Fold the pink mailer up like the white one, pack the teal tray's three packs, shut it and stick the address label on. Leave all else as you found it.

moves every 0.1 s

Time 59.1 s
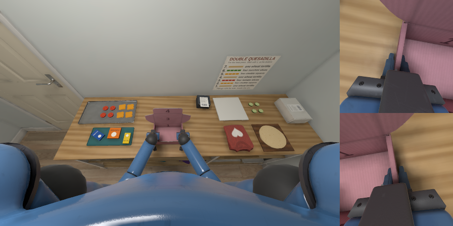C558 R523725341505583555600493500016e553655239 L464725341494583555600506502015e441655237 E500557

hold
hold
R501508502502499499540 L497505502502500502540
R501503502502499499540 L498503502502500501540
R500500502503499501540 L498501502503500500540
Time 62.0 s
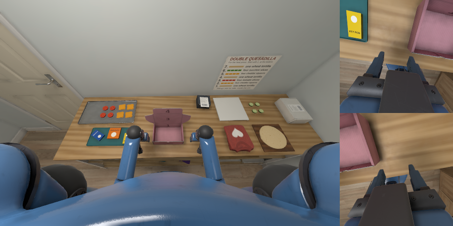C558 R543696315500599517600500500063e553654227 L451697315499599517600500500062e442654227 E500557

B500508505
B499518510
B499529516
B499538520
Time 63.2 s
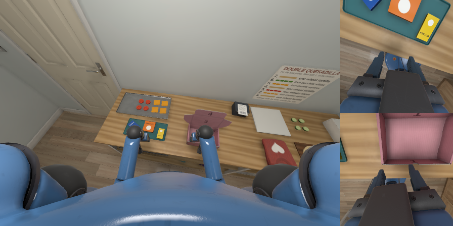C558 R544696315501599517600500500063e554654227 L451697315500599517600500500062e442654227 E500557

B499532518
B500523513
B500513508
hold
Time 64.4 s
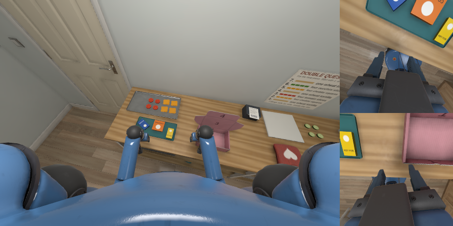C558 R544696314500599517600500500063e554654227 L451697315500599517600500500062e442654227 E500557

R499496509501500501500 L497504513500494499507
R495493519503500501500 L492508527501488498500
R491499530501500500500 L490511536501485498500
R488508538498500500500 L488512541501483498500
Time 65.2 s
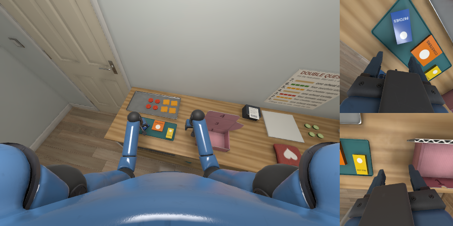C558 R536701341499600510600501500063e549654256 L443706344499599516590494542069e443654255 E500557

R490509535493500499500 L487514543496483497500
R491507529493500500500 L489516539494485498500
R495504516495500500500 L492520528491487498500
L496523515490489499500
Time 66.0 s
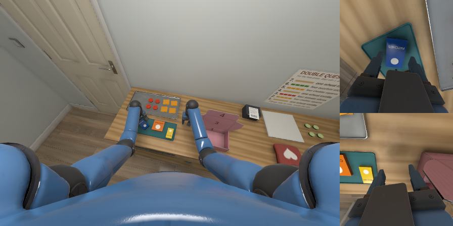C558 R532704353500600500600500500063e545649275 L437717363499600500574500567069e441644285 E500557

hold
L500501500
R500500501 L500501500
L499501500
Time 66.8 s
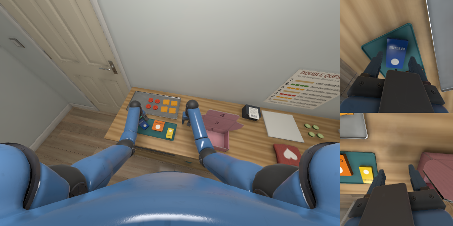C558 R532704353500600500600500500063e546648275 L437718363499600500574500567069e441644284 E500557

L502504499500498499500
L503508497500496499500
L503509496500496500500
L503509496500496500500
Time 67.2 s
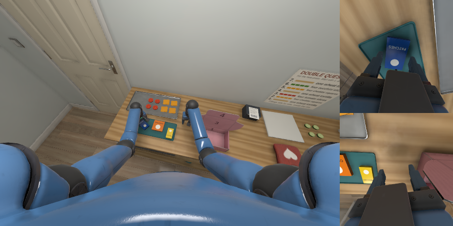C558 R532704353500600500600500500063e546649274 L438721362500600500571500571069e442644284 E500557

L502511497
L501513499500499500500
L501512501
L500510500
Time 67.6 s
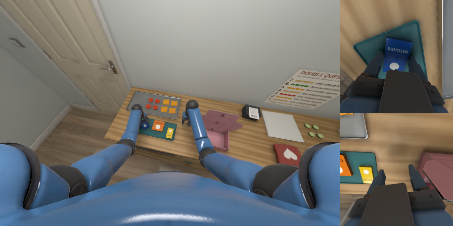C558 R532704353500600500600500500063e546649274 L439727361500600500569500572069e442643285 E500557

hold
L500501499
hold
hold
hold
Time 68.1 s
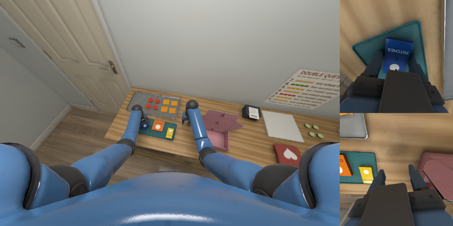C558 R532704353500600500600500500063e546649274 L439727361500600500569500572069e442643285 E500557

hold
L500499500
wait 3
L500499500500500500495
hold
L500500500500500500495
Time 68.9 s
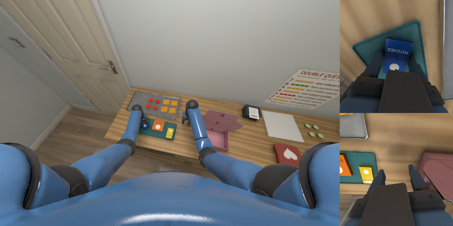C558 R532704353500600500600500500063e546649274 L439727361500600500569500572065e442643285 E500557

hold
L500500500500500500495
hold
L500499500500500500495
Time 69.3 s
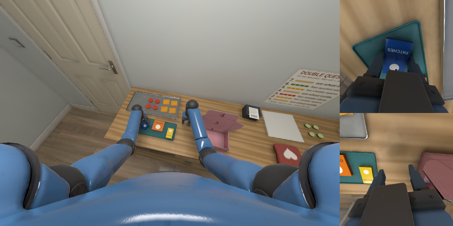C558 R532704353500600500600500500063e546649274 L439727361500600500569500572059e442643286 E500557

L500499500500500500495
L500500499500500500495
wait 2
L500500500500500500495
L500500500500500500495
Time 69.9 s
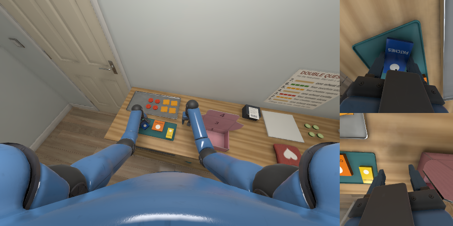C558 R532704353500600500600500500063e546648274 L439727361500600500569500572057e442643286 E500557

L500500500500500500504
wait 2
L500495500
L500489500
L501486500
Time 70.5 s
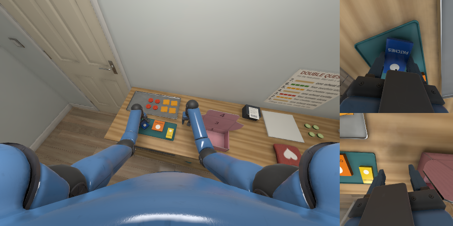C558 R532704353500600500600500500063e546648274 L439724361500600500569500572056e442644284 E500557

L503486499
L508488499
L512491499500501500500
L516495498500508500500
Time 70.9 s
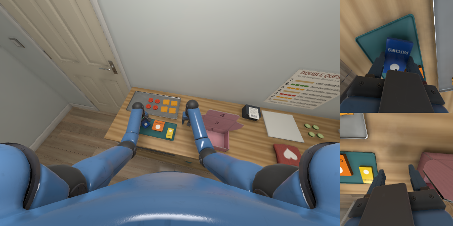C558 R532704353500600500600500500063e546648274 L443720361500600500571500570056e443645283 E500557

L519498498500515500500
L520499497500519500500
L520499497500521499500
L520500498500522499500
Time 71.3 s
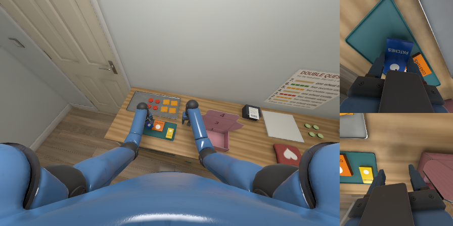C558 R532704353500600500600500500063e546649274 L452719360501600500589500546056e446645281 E500557

L520500498500522500500
L520499498500522500500
L520499498500522500500
L520499498500521500500
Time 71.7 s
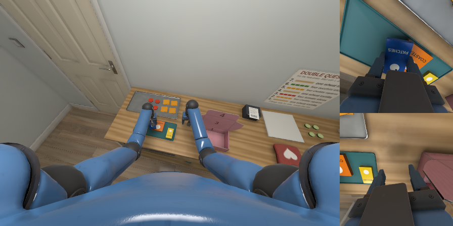C558 R532704353500600500600500500063e546649274 L461719359500600500599500514056e449645281 E500557

L519499497500521500500
L518500497500520499500
L517500498500518499500
L516500499500515500500
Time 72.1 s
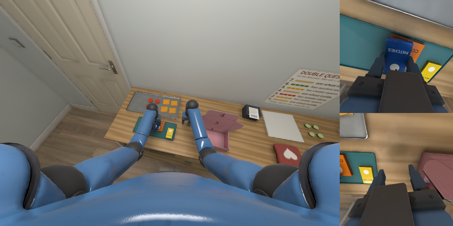C558 R532704353500600500600500500063e546649274 L469719358501600500599499485056e452645281 E500557

L514501498500510500500
L511504498500505500500
L507507499
L503508500
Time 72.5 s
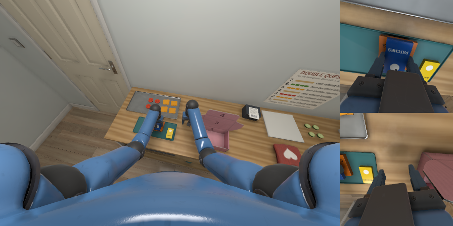C558 R532704353500600500600500500063e546649274 L473722357500600500597500478056e454644282 E500557

R499500500 L501507499
L500504500
hold
hold
hold
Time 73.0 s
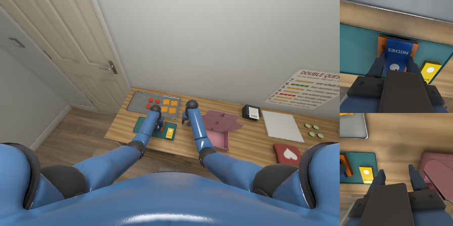C558 R532704353500600500600500500063e546648274 L473723358500600500598499478056e454644283 E500557

R509494494503499500500 L500499499500500500513
R518491487505499501500
R526496481502500501500
R531503478499500500500
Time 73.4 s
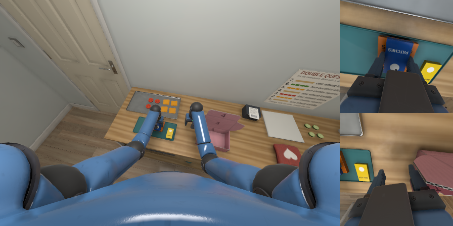C558 R539702348499600504600501501063e549651267 L473723357501600500598499478065e454644282 E500557

R531506479497501499500 L500500500
R527506482497501499500 L500499501
R515503490 L500490501
R504501497 L501480499501500500500
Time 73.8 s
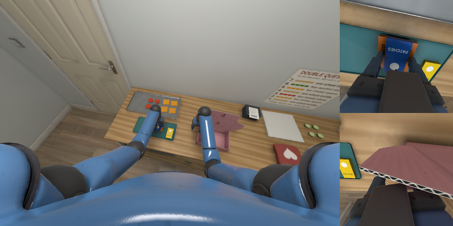C558 R550705341500600501600500500063e551653261 L473721358500600500598499478069e453644282 E500557

L507480493503499499500
R500499499 L516485487504499499500
L526491481
L533496477500500500500
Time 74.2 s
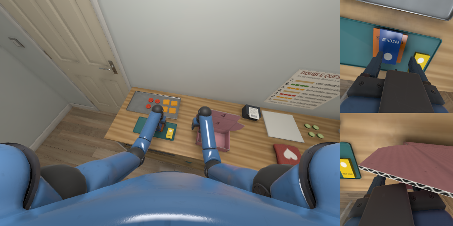C558 R550704341500600500600500500063e551653261 L480714353501600504598500479069e455648275 E500557

L535498476498500500500
L534499475497501500500
L531499478498501500500
L525499482498501501500
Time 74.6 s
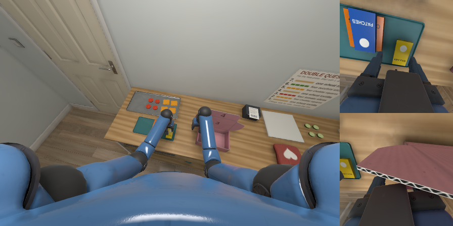C558 R550705341500600500600500500063e551653261 L494714342501600501598500478069e458649270 E500557

L514499489
hold
L500500500
hold
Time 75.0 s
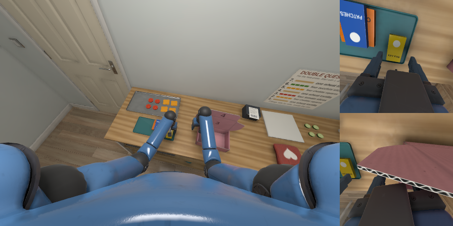C558 R550705341500600500600500500063e551653261 L498714339500600500597500477069e459649270 E500557

hold
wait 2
R500499499
hold
hold
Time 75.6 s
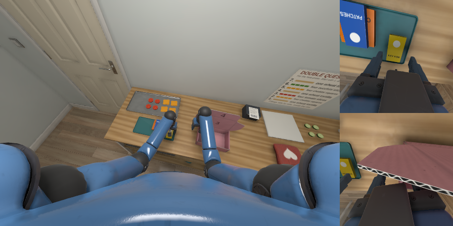C558 R550704341500600500600500500063e551653261 L498714339500600500597500477069e459649270 E500557

hold
L500508500500500500495
L499516501
L499518501500501500495
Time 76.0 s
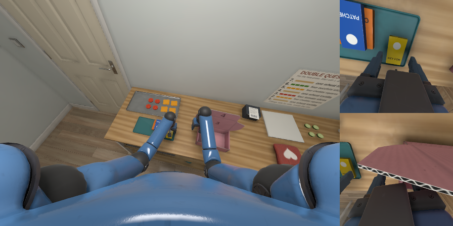C558 R550704341500600500600500500063e551653261 L498718340500600500597500477067e459649270 E500557

L499518501
L499517500500501500495
L499515500
L500512500
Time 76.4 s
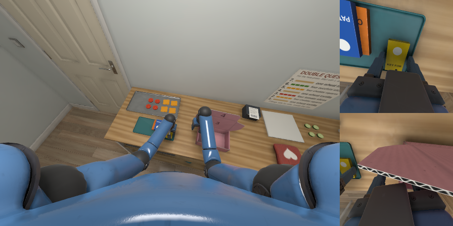C558 R550704341500600500600500500063e551653261 L497726340500600500597500476059e460648272 E500557

L500509499
L500505500
hold
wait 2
L500499499500500500495
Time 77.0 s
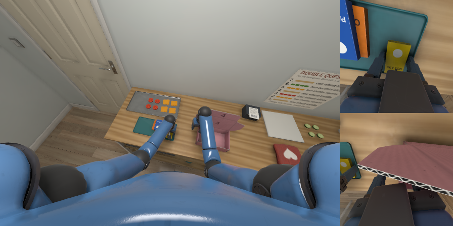C558 R550704341500600500600500500063e551653261 L497728340500600500597500476059e460648272 E500557

hold
L500500500500500500495
L500500500
hold
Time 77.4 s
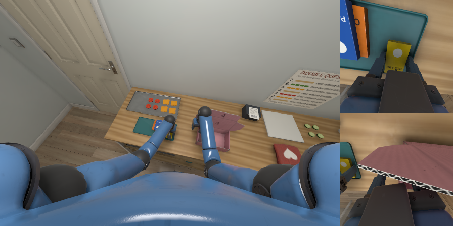C558 R550704341500600500600500500063e551653261 L497728340500600500597500476054e460648272 E500557

L500500500500500500495
hold
L500499500500500499495
hold
L500500499500500500495
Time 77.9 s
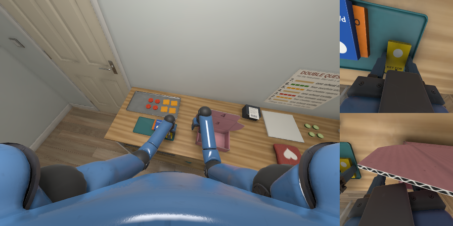C558 R550704341500600500600500500063e551653261 L497727340501600500597499476050e460648272 E500557

hold
hold
L500500500
hold
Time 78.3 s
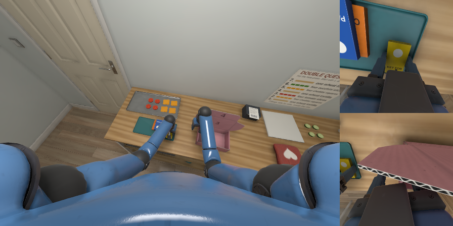C558 R550704341500600500600500500063e551653261 L497728340500600500597500476049e460648272 E500557

L500500500500500500504
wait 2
L500491500
L500482500
L498477501
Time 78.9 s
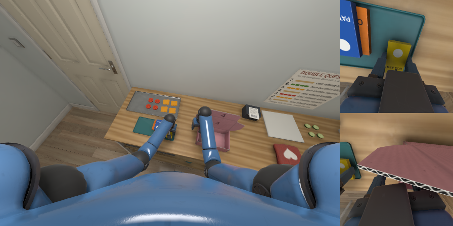C558 R550704340500600500600500500063e551653261 L498724340501600500597499476049e460648271 E500557

L495477503
L487483509
L479491515
L475497518
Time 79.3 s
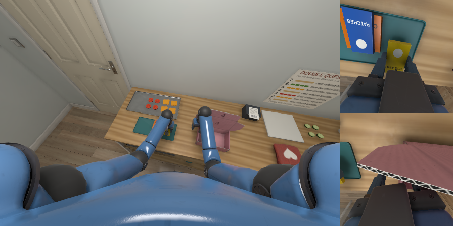C558 R550704341500600500600500500063e551653261 L492716344501600500597499476049e458648272 E500557

L474500518
L474500518500499500500
L475499518
L476500516
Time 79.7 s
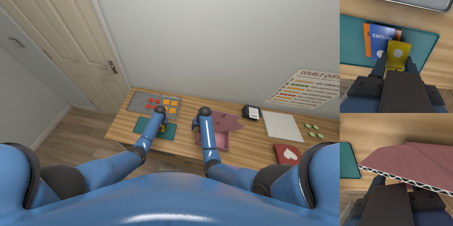C558 R550704340500600500600500500063e551653261 L481716352501600499597499477049e455647277 E500557

L478501514
L483504512
L489507509
L494508504
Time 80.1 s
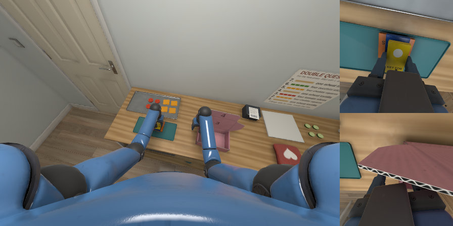C558 R550704341500600500600500500063e551653261 L473718357501600499597499477049e453645281 E500557

L498507501
L500504499
hold
hold
hold
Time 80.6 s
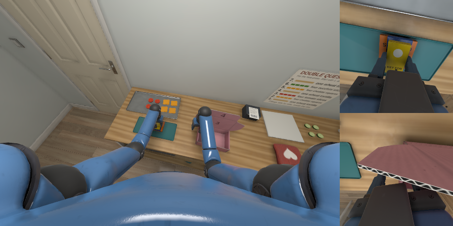C558 R550704341500600500600500500063e551653261 L473720357501600500597499477049e453645281 E500557

L500500500500500500513
hold
hold
hold
hold
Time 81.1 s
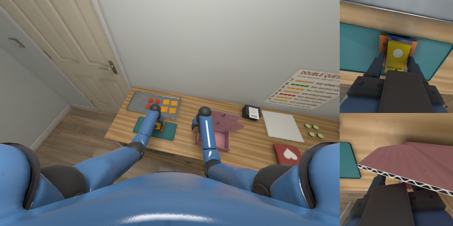C558 R550704341500600500600500500063e551653261 L472720357501600500597499477062e453645282 E500557

hold
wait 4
L500494500
L500483500
L500481500
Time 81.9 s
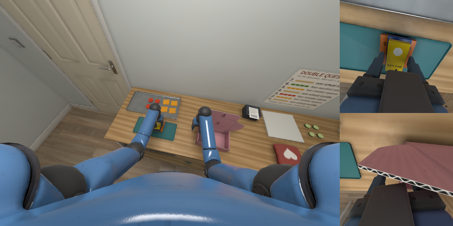C558 R550704340500600500600500500063e551653261 L472717357501600500597499477062e453645281 E500557

L500490500
hold
hold
R500500500500500500464 L488494503503500498465
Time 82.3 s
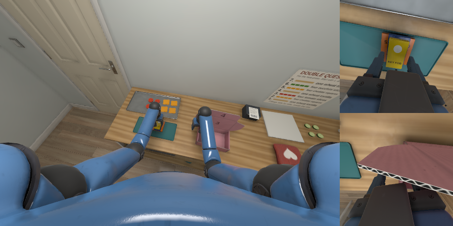C558 R550704341500600500600500500063e551653261 L472715357501600500597499477062e453645281 E500557

R498500500 L475490506506500496500
R487500502501501500500 L463492508504499496500
R474499505503501501500 L458498509501498497500
R464499507504501502500 L465507508496500498500
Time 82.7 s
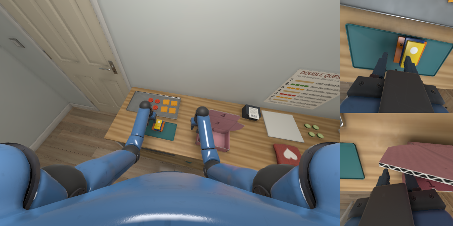C558 R545704342499600502600501499033e550653261 L458712361506600505597495478038e447647279 E500557

R460500508505502502500 L477513506493502498500
R458501510505502503500 L489509504495501499500
R455501510504503504500 L497502501498500500500
R453499509504504504500 L501499499
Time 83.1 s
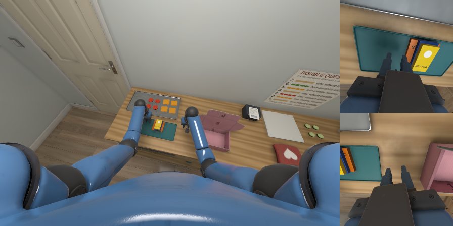C558 R526705345496599509600505496027e546652262 L452715362508600498597491477027e445644284 E500557

R452499509503504505500
R452500509502504505500
R454501510501505504500
R458507509499505503500
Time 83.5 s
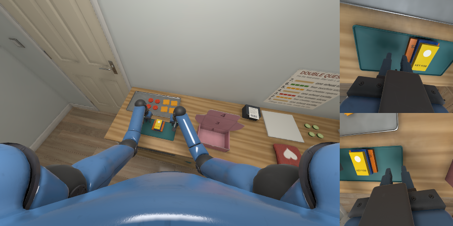C558 R505705350491599513599511489027e540650269 L452715362508600498597492477027e445644285 E500557

R464514507496506502500
R477522505492507500500
R488525503490507498500
R495515501493505498500
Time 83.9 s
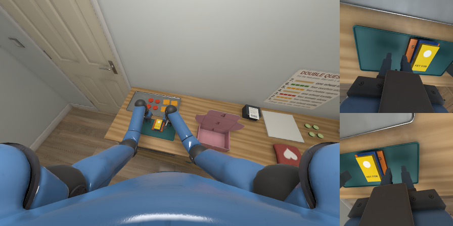C558 R493714352492600503597509478027e533645279 L452715362508600498597492477027e445644284 E500557

R499504500
R501500499
hold
hold
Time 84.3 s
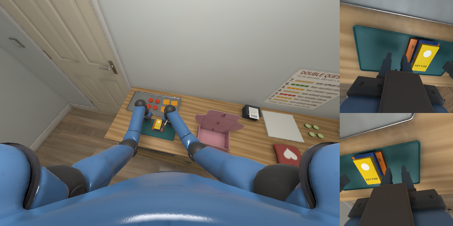C558 R493715352493600501597507476027e532644281 L452715362508600498597492477027e445644285 E500557

hold
R496514502 L501513501
R493526503501499500500 L502525501500500501500
R495523502 L501523501
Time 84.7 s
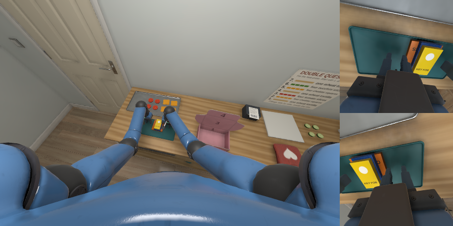C558 R492721353493600502597508477027e530642283 L452721362508600498597492477027e445643286 E500557

R498514501 L501515500
R499510500 L501510500
R499507500 L501507499
R497503500 L503504498
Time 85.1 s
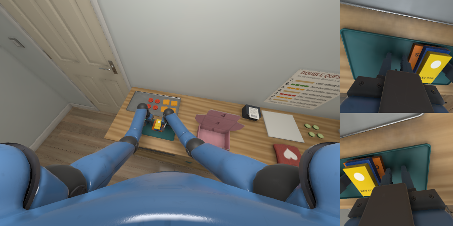C558 R491726353493600502597508477027e529641285 L453726362507600498597492477027e445642288 E500557

R494501501 L505501498
R494500501 L506500498
R495499502 L506500499
R496499501 L505500499
